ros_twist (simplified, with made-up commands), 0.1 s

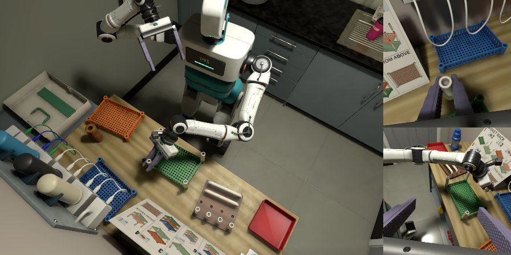R 289 -107 424, 38 59 -71, 84 -54 1, 128. L 660 -9 168, 65 -27 -71, -39 -92 0, 19. Base. Camera 862 312 1163, -42 -22 -88, -48 88 1

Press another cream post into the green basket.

right_twist: {linear: {x: 0.000, y: 0.000, z: 0.000}, angular: {x: 0.00, y: 0.00, z: 0.00}}
right_gripper: {position: 0.128}
left_twist: {linear: {x: -0.027, y: -0.197, z: -0.091}, angular: {x: 0.03, y: 0.02, z: -0.17}}
left_gripper: {position: 0.000}
cmd_vel: {linear: {x: 0.000, y: 0.000}, angular: {z: 0.00}}
